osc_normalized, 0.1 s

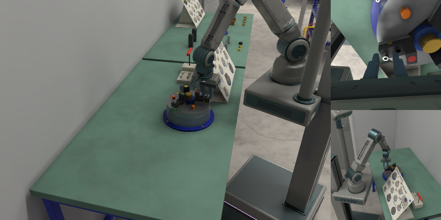R 282 355 979, 7 -29 -96, 98 21 0, 26. Base. Camera -357 1366 1679, 56 -62 -55, -76 -65 -4

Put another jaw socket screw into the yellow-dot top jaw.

[0.017, -0.018, 0.093, 0.000, 0.000, 0.000, 0.47, 0.000, 0.000, 0.000]
